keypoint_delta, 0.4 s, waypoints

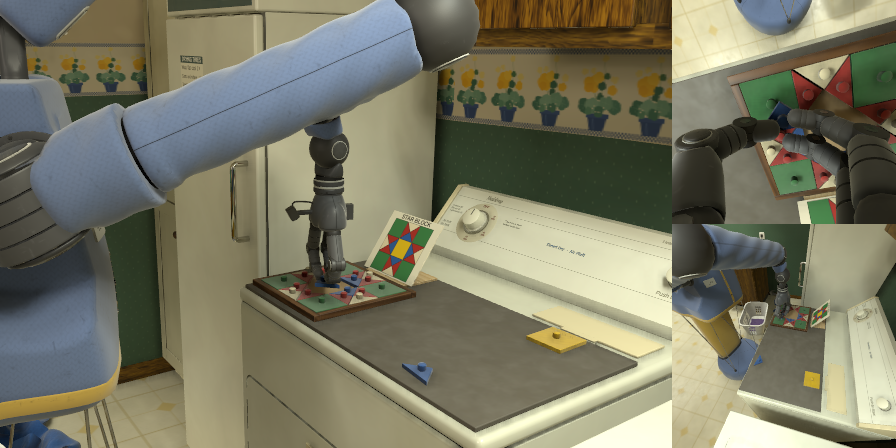R -12 459 1322, -1 100 -1, -28 1 96, 5, tips 0 -16 158, 15 13 160, -15 9 159. Base. Camera 523, 0 25 97, 100 -1 0

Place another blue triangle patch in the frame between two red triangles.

R476512553500501507502500498t500501499i500497499m500500500 B500500500
